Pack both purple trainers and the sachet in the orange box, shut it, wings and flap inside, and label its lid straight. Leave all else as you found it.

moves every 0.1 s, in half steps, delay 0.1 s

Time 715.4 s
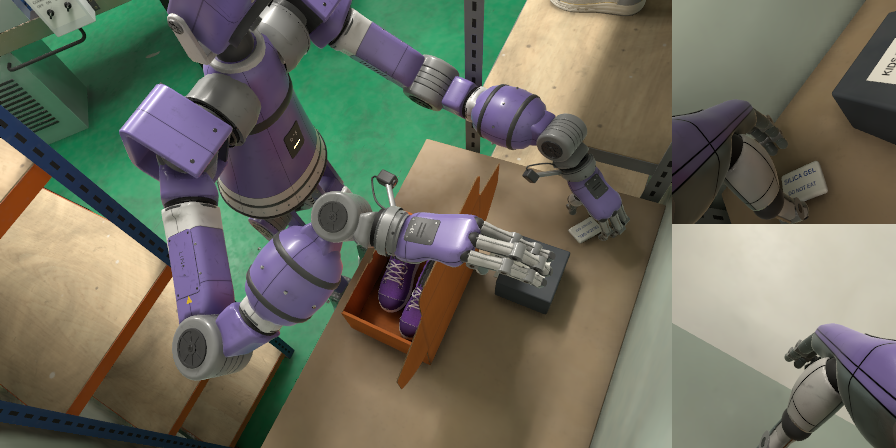C559 R520654313574561471554421471096t516488623i521606624m504606625r488607622e412676299 L577758376507600504441501581064t515493625i521414625m504414625r488413622e504705441

L501526502
L500518500
hold
L500504500
hold
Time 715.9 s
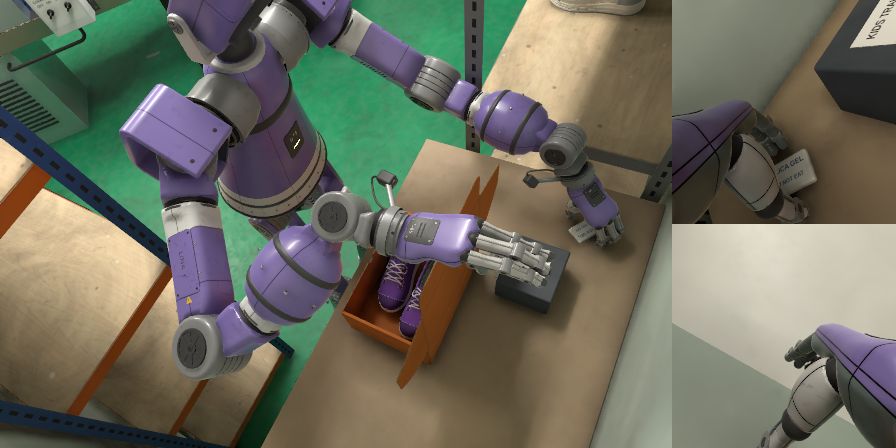C559 R520654313574561471554421471096t516488623i521606624m504606625r488607622e412676299 L577765376507600505445500583064t515493625i521414625m504414625r488413622e504704439

hold
Lt500497500i500503500m500503500r500503500
Lt500495500i500505500m500505500r500505500
Li500505500m500505500
Lt500496500i500505500m500505500r500505500
L500500500t500496500i500505500m500505500r500505500
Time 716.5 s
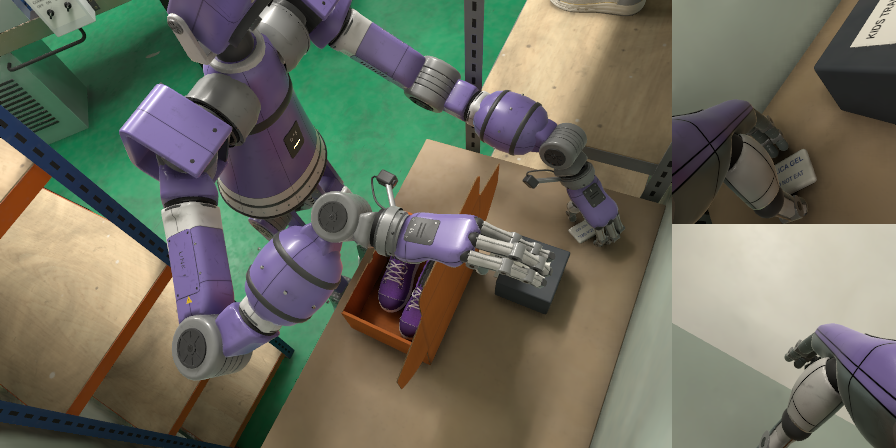C559 R520654313574561471554421471096t516488623i521606624m504606625r488607622e412676299 L577765376507600505444500583056t515489625i521417625m504418625r488417622e504704439

Lt500496500i500505500m500505500r500505500
Lt500496500i500505500m500505500r500505500
Lt500496500i500505500m500505500r500505500
Lt500496500i500505500m500505500r500505500
Lt500496500i500505500m500505500r500505500
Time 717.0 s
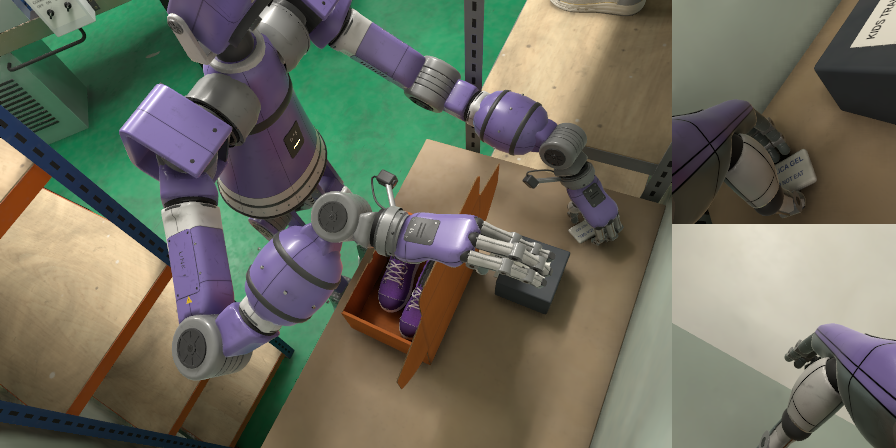C559 R520654313574561471554421471096t516488623i521606624m504606625r488607622e412676299 L577765376507600505444500583044t515484625i521424625m504425625r488425622e504704439

Lt500496500i500505500m500505500r500505500
Lt499500500i500505500m500500499r500505500
Li500505500m500499500r500505500
Li500502500r500505500
Lt500493499m500503500r500503500
